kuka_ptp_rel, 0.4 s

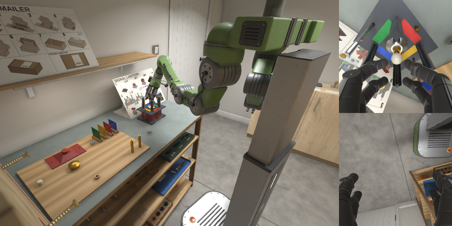R joints 73 -57 90 79 121 147 -42, 164 -464 89, 0 0 -100, 0 100 0, 126, tips 18 -74 147, 18 74 147, -18 74 147, -18 -74 147. L joints -16 23 47 46 105 138 103, 639 130 160, 21 32 -93, -84 54 0, 27, tips 18 21 147, 18 -22 147, -18 -21 147, -18 21 147. Torso joints 746. Base. Camera -272 745 635, 66 -58 -48, -65 -76 3

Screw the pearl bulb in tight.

R: PTP_REL {A1 -0.06, A2 0.10, A3 -0.02, A4 -0.09, A5 -0.01, A6 0.00, A7 0.05}
L: PTP_REL {A1 -0.09, A2 0.98, A3 -1.93, A4 -0.33, A5 0.01, A6 -0.43, A7 2.97}
L: GRIP(26.8)
